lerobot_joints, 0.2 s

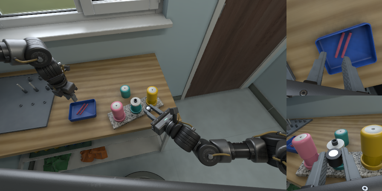R joints 38 33 -101 120 41 -32 -150, 444 -1 137, 68 69 -23, 71 -70 0, 27. L joints 95 50 -121 99 -62 -2 123, 502 398 107, 3 1 -100, -26 -97 -1, 30. Torso joints 786. Base. Camera 123 4 692, 58 4 -81, 6 -100 0
{"right_j1.pos": 38.1, "right_j2.pos": 32.5, "right_j3.pos": -100.7, "right_j4.pos": 119.8, "right_j5.pos": 40.8, "right_j6.pos": -31.9, "right_j7.pos": -150.1, "right_grip.pos": 24, "left_j1.pos": 95.2, "left_j2.pos": 49.6, "left_j3.pos": -120.8, "left_j4.pos": 98.6, "left_j5.pos": -62.3, "left_j6.pos": -1.9, "left_j7.pos": 122.8, "left_grip.pos": 27, "t1.pos": 785.6, "forward.pos": 0.0, "left.pos": 0.0, "turn_left.pos": 0.0}

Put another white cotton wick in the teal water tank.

{"right_j1.pos": 38.1, "right_j2.pos": 32.4, "right_j3.pos": -100.6, "right_j4.pos": 119.8, "right_j5.pos": 40.7, "right_j6.pos": -32.0, "right_j7.pos": -150.1, "right_grip.pos": 0, "left_j1.pos": 95.4, "left_j2.pos": 53.6, "left_j3.pos": -120.0, "left_j4.pos": 96.7, "left_j5.pos": -61.4, "left_j6.pos": -4.4, "left_j7.pos": 125.1, "left_grip.pos": 27, "t1.pos": 785.4, "forward.pos": 0.0, "left.pos": 0.0, "turn_left.pos": 0.0}
